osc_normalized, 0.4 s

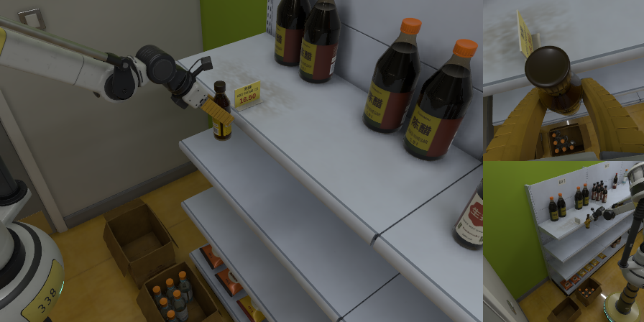R 494 467 1298, 49 42 -77, 66 -75 0, 49. Camera 697 -390 1946, -13 72 -68, 98 18 0

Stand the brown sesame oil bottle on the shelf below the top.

[-0.208, 0.195, -0.504, -0.004, 0.005, 0.065, 0.30]
